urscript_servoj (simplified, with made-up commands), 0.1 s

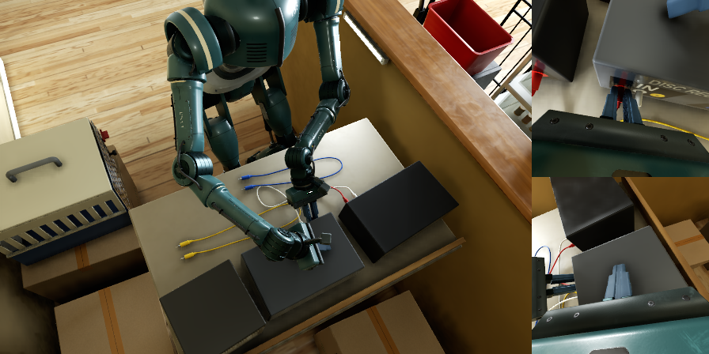R joints 53 30 -37 61 85 -73 -61, 627 -182 861, 26 67 -70, 94 -35 1, 0. L joints 43 -10 -64 72 2 -77 58, 529 -128 785, 63 -10 -77, -16 -99 0, 11. Torso joints 354. Base. Camera 744 -549 1834, -35 33 -88, 60 80 6
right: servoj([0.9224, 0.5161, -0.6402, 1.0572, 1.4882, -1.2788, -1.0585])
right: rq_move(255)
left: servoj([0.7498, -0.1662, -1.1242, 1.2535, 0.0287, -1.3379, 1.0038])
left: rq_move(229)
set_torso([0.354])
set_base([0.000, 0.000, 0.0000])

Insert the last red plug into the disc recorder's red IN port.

right: servoj([0.9198, 0.5098, -0.6500, 1.0390, 1.4782, -1.2793, -1.0629])
left: servoj([0.7485, -0.1654, -1.1204, 1.2585, 0.0367, -1.3435, 1.0009])
left: rq_move(194)
set_base([0.000, 0.000, -0.0001])
